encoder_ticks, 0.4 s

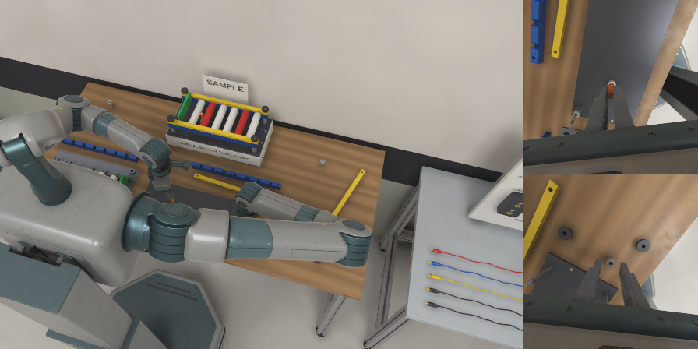R joints 54 71 -96 137 51 -72 -40, 325 -343 858, 0 0 -100, -92 -39 0, 35. L joints 61 12 -93 122 61 -97 42, 363 -36 903, 0 0 -100, -92 -39 0, 11. Torso joints 830. Base. Camera -246 -531 2235, 50 14 -86, 28 -96 1
2657,2855,950,3603,2623,1226,1589,35,2740,2180,991,3431,2740,941,2525,11,830,0,0,2048

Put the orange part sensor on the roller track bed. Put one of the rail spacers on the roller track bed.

2619,2832,939,3554,2584,1263,1593,35,2711,2196,963,3419,2696,967,2510,0,830,0,0,2048
